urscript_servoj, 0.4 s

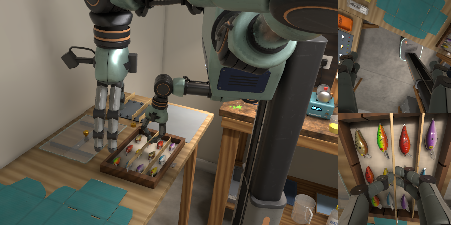R joints -33 3 125 1 -84 -158, 274 -247 66, 14 -1 -99, -93 34 -14, 0, tips 0 -8 144, 12 6 146, -12 6 146. L joints 11 117 140 -63 78 -46, 314 327 460, 0 0 -100, 0 -100 0, 126, tips 0 75 145, 12 -74 147, -12 -74 147. Torso joints 934. Base. Camera 212 856 763, 0 -89 -46, -100 -3 7
servoj([-0.5673, 0.0439, 2.1815, 0.0225, -1.4715, -2.7649]) # right
rq_move(255) # right
set_thumb([0.000, -0.008, 0.144]) # right
set_index([0.012, 0.006, 0.146]) # right
set_middle([-0.012, 0.006, 0.146]) # right
servoj([0.1975, 2.0428, 2.4374, -1.1053, 1.3574, -0.8032]) # left
rq_move(0) # left
set_thumb([0.000, 0.075, 0.145]) # left
set_index([0.012, -0.074, 0.147]) # left
set_middle([-0.012, -0.074, 0.147]) # left
set_torso([0.934])
set_base([0.000, 0.000, 0.0000])

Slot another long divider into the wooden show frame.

servoj([-0.5794, 0.0470, 2.1566, 0.0263, -1.4261, -2.7666]) # right
rq_move(254) # right
set_thumb([0.000, 0.014, 0.130]) # right
set_index([0.012, -0.011, 0.136]) # right
set_middle([-0.012, -0.014, 0.135]) # right
servoj([0.1981, 2.0396, 2.4369, -1.1069, 1.3602, -0.8027]) # left
set_base([0.000, 0.000, -0.0001])
